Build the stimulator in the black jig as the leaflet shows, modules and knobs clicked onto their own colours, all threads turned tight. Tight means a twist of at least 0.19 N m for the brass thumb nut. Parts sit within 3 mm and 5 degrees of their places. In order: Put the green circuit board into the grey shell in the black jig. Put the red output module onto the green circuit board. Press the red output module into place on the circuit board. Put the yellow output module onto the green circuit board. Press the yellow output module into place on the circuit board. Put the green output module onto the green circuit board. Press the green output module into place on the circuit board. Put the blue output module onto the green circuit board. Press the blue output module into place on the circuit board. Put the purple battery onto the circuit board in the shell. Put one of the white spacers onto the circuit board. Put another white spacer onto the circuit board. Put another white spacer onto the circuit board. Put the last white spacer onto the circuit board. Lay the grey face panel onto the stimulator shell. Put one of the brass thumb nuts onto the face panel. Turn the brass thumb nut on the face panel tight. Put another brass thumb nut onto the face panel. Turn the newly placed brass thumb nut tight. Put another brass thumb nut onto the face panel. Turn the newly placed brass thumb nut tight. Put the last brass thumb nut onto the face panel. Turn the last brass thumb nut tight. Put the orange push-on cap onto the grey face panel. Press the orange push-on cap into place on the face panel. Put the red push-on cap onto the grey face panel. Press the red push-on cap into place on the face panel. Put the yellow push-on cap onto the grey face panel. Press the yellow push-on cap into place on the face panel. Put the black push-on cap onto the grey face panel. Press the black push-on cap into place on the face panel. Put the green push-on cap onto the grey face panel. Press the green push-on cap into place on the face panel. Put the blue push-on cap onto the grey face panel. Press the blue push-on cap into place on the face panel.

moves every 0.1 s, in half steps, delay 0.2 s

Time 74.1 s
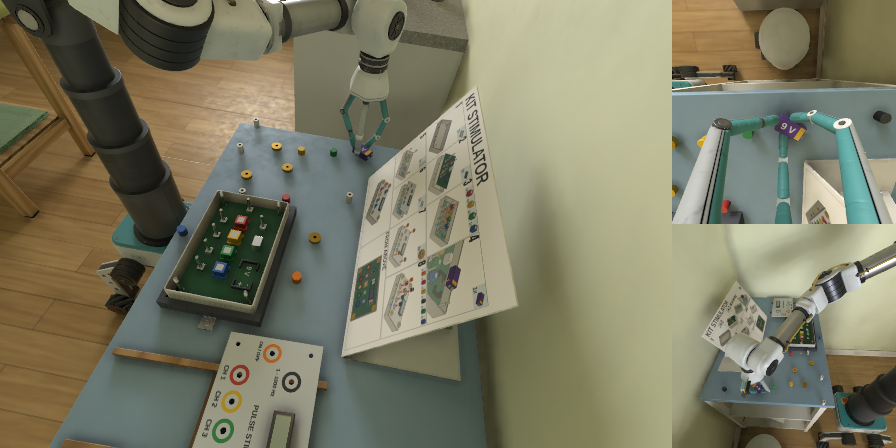C552 R526630417500600500574500433022t500486698i516508700m482509700e450545363

R419460373500540500500e432512359
R413480365500544500500e419516364
R411492362500546500500e410514373
R411496361499548503500e403508381
R411498361499550503500e400500388
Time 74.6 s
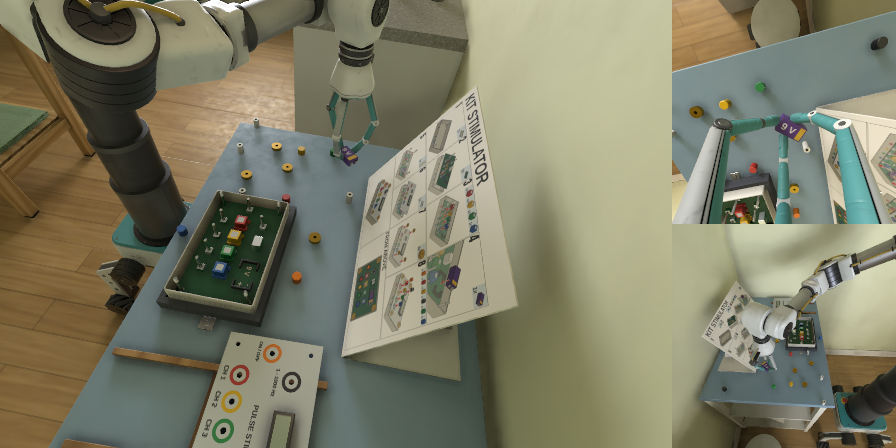C552 R512620393501600500554500416022t500487698i516509700m482510700e436547334

R412496363499552503500
R411498361498552501500t500506498i483495494m518495494
R411498361498550501500
R411498361498548501500
R412498363500544500500e387458415
